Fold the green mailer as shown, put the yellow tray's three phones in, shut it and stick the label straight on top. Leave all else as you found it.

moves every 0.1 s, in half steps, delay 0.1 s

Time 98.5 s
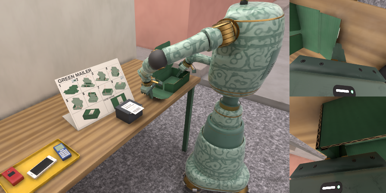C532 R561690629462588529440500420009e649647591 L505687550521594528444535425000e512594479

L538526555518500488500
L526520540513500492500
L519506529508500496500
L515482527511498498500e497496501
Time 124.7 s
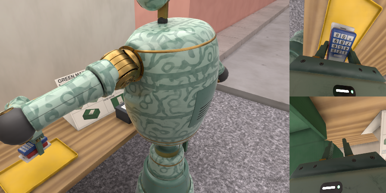C532 R512667578450576540437500422030e598630515 L379666411500600500413500550057e416585354

hold
B499498500
B498495500
B497491500
B496486500
B495482500
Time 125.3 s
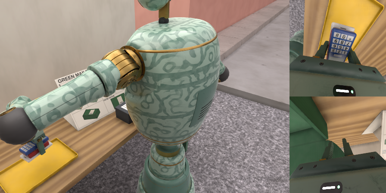C532 R515667579450576540437500422030e602630517 L381666413500600500413500550057e419585356

B494478501
B493475501
B492472500
B491468500
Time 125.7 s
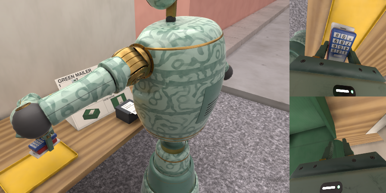C532 R523667585450576540438500422030e610630523 L390666419500600500413500550057e428585362

B489465501
B488462501
B488459500
B488457500
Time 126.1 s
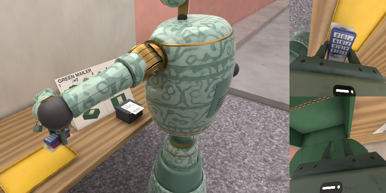C532 R536667594450576540438500422030e624630533 L403666427500600500413500549057e442585372

B487455501
B486453501
B485451501
B485450501
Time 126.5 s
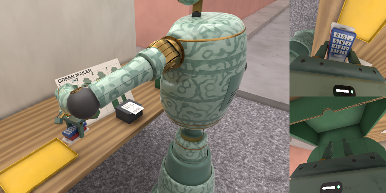C532 R552667606449576540438500422030e641630545 L420666439500600500413500549057e459585383

B485449501
B485448501
B485448501
B485448500
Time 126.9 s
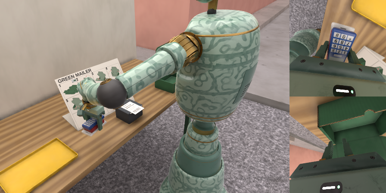C532 R570667619449576540438500421030e659630558 L439666452500600500413500549057e478585396

B485448500
B485449501
B485450501
B486452501
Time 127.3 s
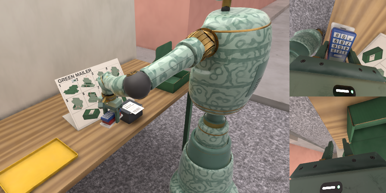C532 R589667633449576540438500421030e678630572 L457666465500600500413500549057e497585409

B486453501
B487455501
B487457500
B488460500
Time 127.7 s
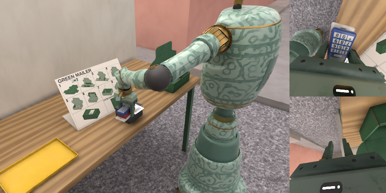C532 R606667645449576540438500421030e694630584 L474666477500600500413500549057e514585421

B489463501
B490465501
B491468500
B492472500
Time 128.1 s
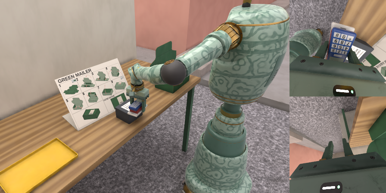C532 R619667654449576540439500421030e707630593 L488666486500600500413500548057e527585430

B493476501
B494479501
B495483500
B496487500
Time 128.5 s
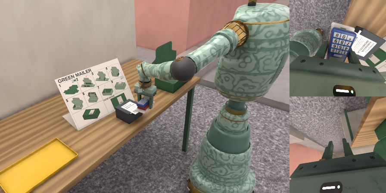C532 R627667660449576540439500421030e715630599 L496666492500600500412500548057e534585435

B497491500
B498495500
hold
hold
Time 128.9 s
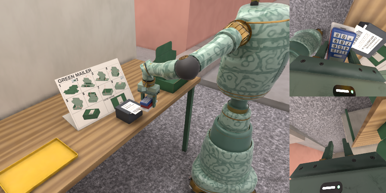C532 R630667662449576540439500421030e717630600 L499666494500600500412499548057e537585437

hold
hold
hold
R462504489499498502503 L516498537500482500500
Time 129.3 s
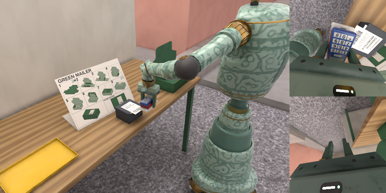C532 R630667662449576540439500421030e717630600 L499666494500600500412500548057e537585437

R424508477498496503506 L532500574500466500500
R409508475497496505500 L537502592500460500500
R409508475497494505503 L537500592500460500500
R410508473497494505500 L539498589500458500500
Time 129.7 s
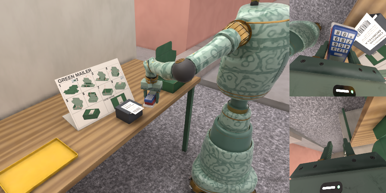C532 R614669658446576537441497420039e704637603 L505666509500600500404500526057e532593446

R408508472497494505503 L539500589502458501500
R408508472497494505500 L538502591503460499500
R408508472497494505503 L538500591501460498500
R410508473497496505500 L536500589500458500500
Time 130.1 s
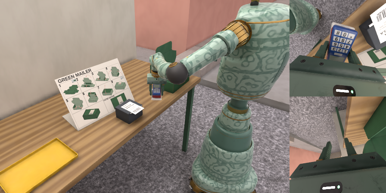C532 R594671652442575533445493417045e688643603 L514667528500600500400500497057e528601460

R416506475497496505500 L536500589500458500500
R446502483 L535500591502458501500
L532500592502458501500
L531500591500458500500
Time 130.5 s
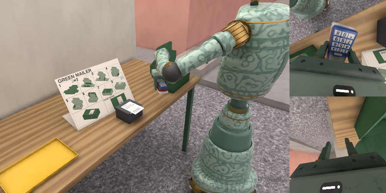C532 R579672648439574530447491416045e677645603 L522668550499600500407499462057e526606478

R504500501 L529502592501458498500
L528502594503460499500
L527502593502460501500
L527500593502458501500
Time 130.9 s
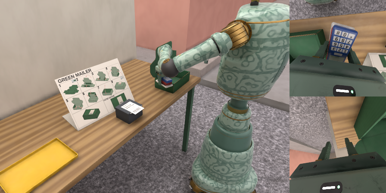C532 R580672648439574530447490416045e678645603 L527669567500600500421500439057e528609498

L527500593502460501500
L528500594502472501500
L527500588502484501500
L519500566503492499500
